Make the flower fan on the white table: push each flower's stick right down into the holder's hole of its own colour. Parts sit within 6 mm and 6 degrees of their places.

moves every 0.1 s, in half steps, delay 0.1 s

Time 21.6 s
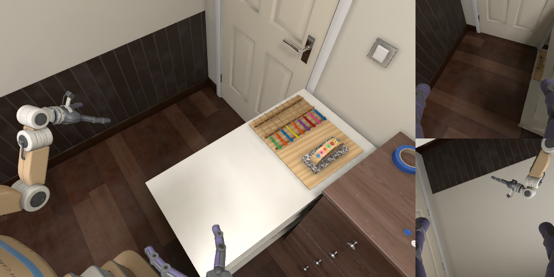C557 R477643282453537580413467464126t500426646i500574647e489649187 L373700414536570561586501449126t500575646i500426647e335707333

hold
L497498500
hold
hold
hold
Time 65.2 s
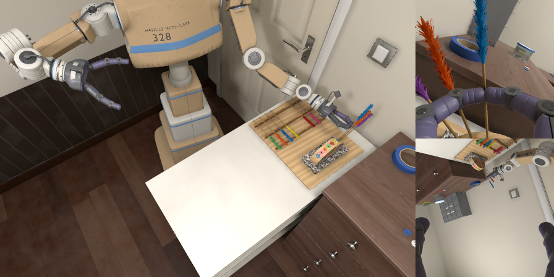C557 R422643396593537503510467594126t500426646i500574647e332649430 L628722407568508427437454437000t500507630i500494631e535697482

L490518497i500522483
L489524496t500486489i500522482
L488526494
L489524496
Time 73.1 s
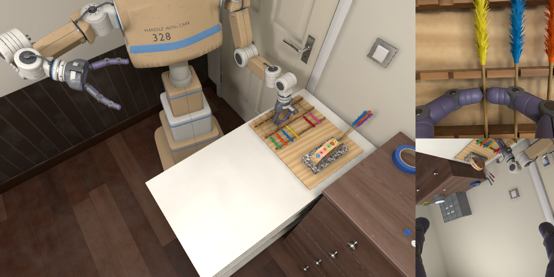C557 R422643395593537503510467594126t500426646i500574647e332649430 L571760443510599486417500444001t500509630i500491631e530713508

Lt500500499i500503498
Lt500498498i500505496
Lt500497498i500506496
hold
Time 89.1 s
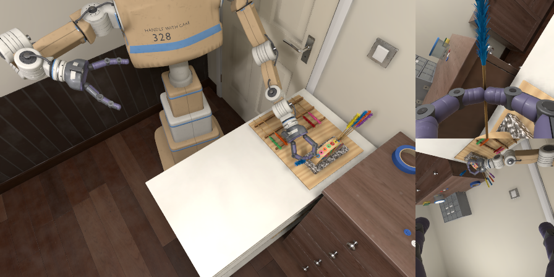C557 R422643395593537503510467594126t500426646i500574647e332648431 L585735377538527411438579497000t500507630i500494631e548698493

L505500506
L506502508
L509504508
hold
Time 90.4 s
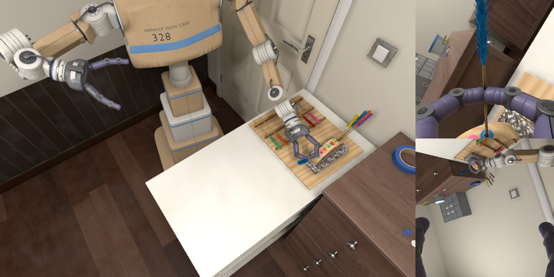C557 R422643395593537503510467594126t500426646i500574647e332648430 L589738380538526411438579497000t500507630i500494631e549698494

L516508513
L511506511
hold
hold
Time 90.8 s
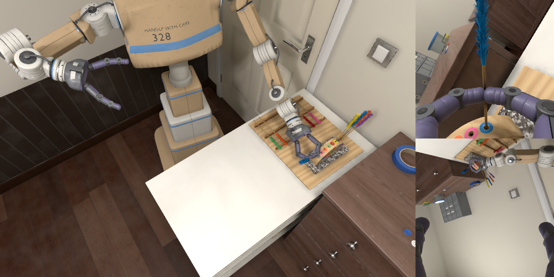C557 R422643395593537503510467594126t500426646i500574647e332648430 L590739381538526411438579497000t500507630i500494631e549698494

Lt500492495i500513492
Lt500501500i500501500
Lt500502500i500498500
Lt500505500i500496500
L504498505t500510501i500490500
Lt500507500
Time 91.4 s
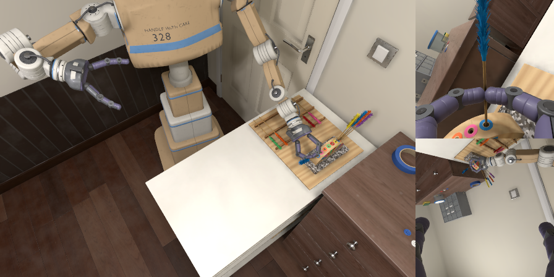C557 R422643395593537504510467594126t500426646i500574647e332648430 L591740382538527411438579497002t500510630i500492631e549698494

Li500494499
Li500498499
hold
hold
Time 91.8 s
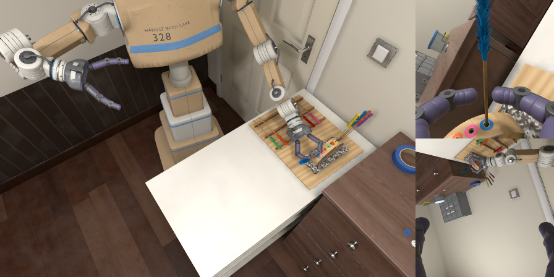C557 R422643395593537503510467594126t500426646i500574647e332648431 L591740382538527411438579497015t500516630i500485630e549698494

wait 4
L498496504
hold
hold
hold
L493492521
L486486544501498502500e522520557
L485486571505492509500e530524583
L488492588509484521500e528520587
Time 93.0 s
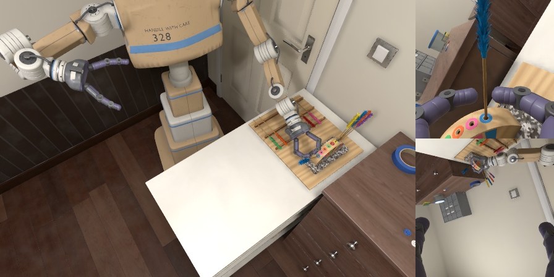C557 R422643395593537504510467594126t500426646i500574647e332649431 L589739387539528412437578497015t500516630i500485630e553702505

L501500601516474533500
L513508604522466544500
L520512606526460549500
L520514606527460550500
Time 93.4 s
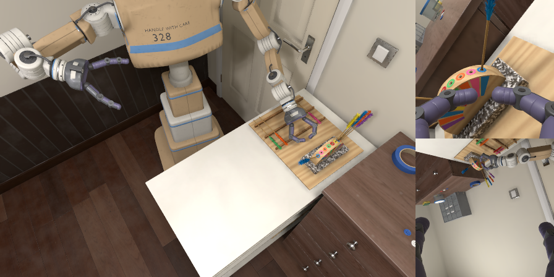C557 R422643396593537503510467594126t500426646i500574647e332649430 L590740408545549425421561492015t500516630i500485630e557704521

L522512608527458550500
L523512607526458549500
L526514610527458550500
L524516608527460550500
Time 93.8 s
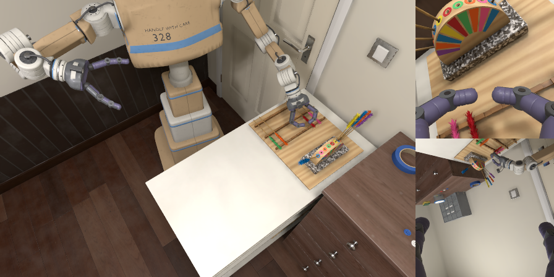C557 R422643396593537503510467594126t500426646i500574647e332649430 L595743430542575449409534476015t500516630i500485630e549709522

L521518611528458552500
L516522607528460552500
L512522595527464547500
L511522578522472541500
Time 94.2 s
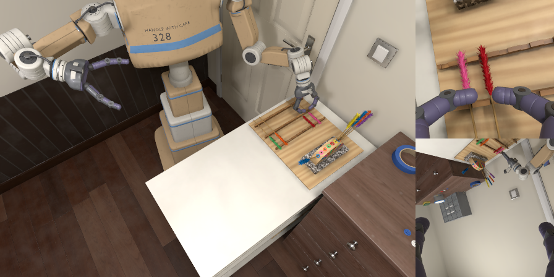C557 R422643395593537503510467594126t500426646i500574647e332649430 L600748453523594474411509455015t500516630i500485630e539709503

L505524552515480526500
L501526527508490514500
L497518510
L500506503
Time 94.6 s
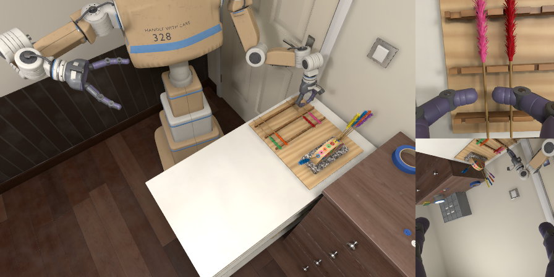C557 R422643396593537503510467594126t500426646i500574647e332649430 L601753462510598485417500445015t500516630i500485630e542708503

hold
hold
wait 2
L500498500
L499498498
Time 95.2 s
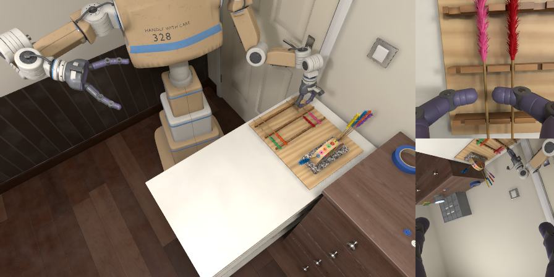C557 R422643396593537503510467594126t500426646i500574647e332649430 L601754462510598486416500445015t500516630i500485630e542708503

hold
L498498501
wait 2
L501514504
L501528504
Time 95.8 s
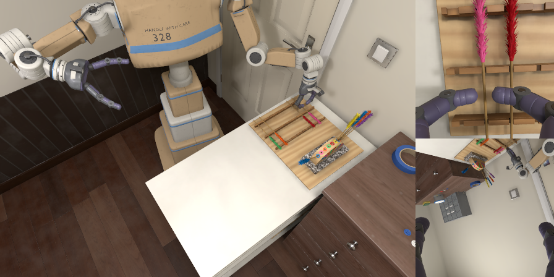C557 R422643396593537503510467594126t500426646i500574647e332649430 L601754462510598485416500445015t500516630i500485630e543708504

L499530506
L501522504
L500514503
L498506501
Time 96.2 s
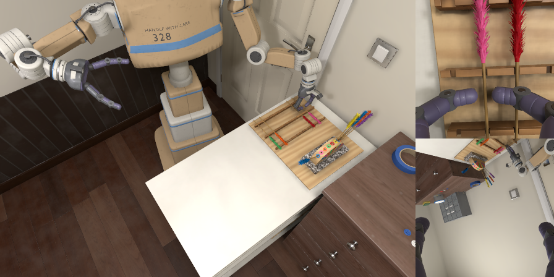C557 R422643396593537503510467594126t500426646i500574647e332649430 L601760462510598486416500445015t500516630i500485630e544709508

hold
L500500503
hold
hold
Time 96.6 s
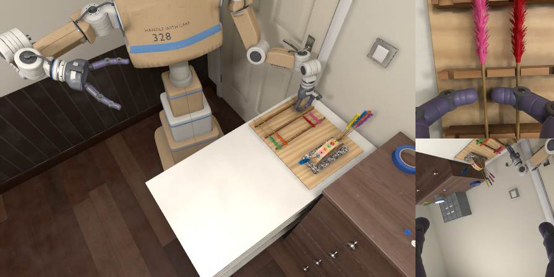C557 R422643396593537503510467594126t500426646i500574647e332649430 L601760462510598485416500445014t500516630i500485630e544709508

Lt500494500i500505500
hold
hold
Lt500496500i500505500
Lt500497500i500505500
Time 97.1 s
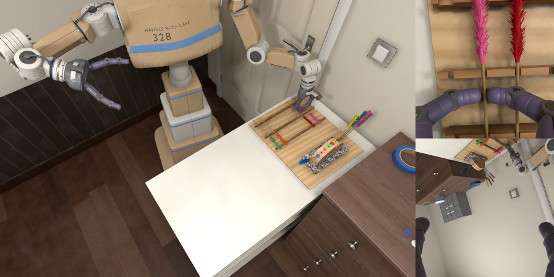C557 R422643396593537503510467594126t500426646i500574647e332649430 L601761462510598485416500445004t500510630i500489630e544709508

Lt500497500i500505500
Lt500501500i500501500
Lt500498497i500506496
Lt500494495i500511492
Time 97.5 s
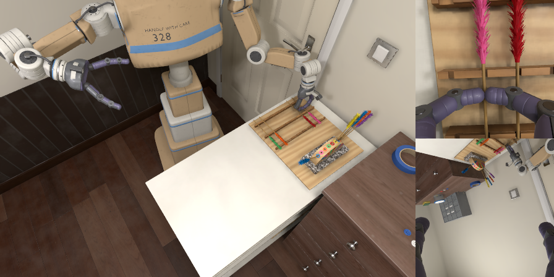C557 R422643396593537503510467594126t500426646i500574647e332649430 L601761462510598485416500445000t500509630i500492631e544709508

Lt500491493i500514490
Lt500493496i500511493
L501494502t500492495i500513492
L500478500
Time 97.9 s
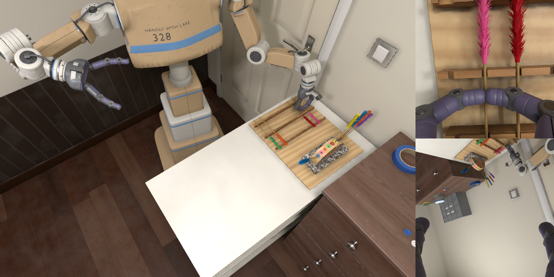C557 R422643396593537503510467594126t500426646i500574647e332649430 L601761462510598486416500445000t500507628i500494629e544709508

L498458497t500491495
L493440478494506492500
L486432457485512481500
L480440429478520469500
